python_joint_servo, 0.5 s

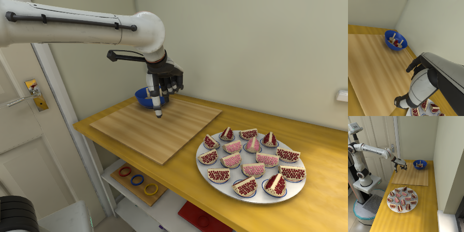R joints -12 -6 105 10 61 -65, 540 198 166, 0 0 -100, 66 75 0, 67, tips 21 6 177, 21 127 178, 9 62 105, -14 57 94, -30 55 84. Torso joints 333. Base. Camera 282 -365 452, 41 77 -48, 86 -51 -9
arm.servo_j([-0.203, -0.096, 1.840, 0.180, 1.068, -1.127])
arm.gripper.move(0.067)
arm.move_thumb(0.021, 0.006, 0.177)
arm.move_index(0.021, 0.127, 0.178)
arm.move_middle(0.009, 0.062, 0.105)
arm.move_ring(-0.014, 0.057, 0.094)
arm.move_little(-0.030, 0.055, 0.084)
torso.move(0.333)
base.move(0.000, 0.000, 0.000)

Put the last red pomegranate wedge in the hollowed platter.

arm.servo_j([-0.205, -0.101, 1.844, 0.186, 1.067, -1.122])
arm.move_middle(0.009, 0.062, 0.106)
arm.move_ring(-0.014, 0.058, 0.093)
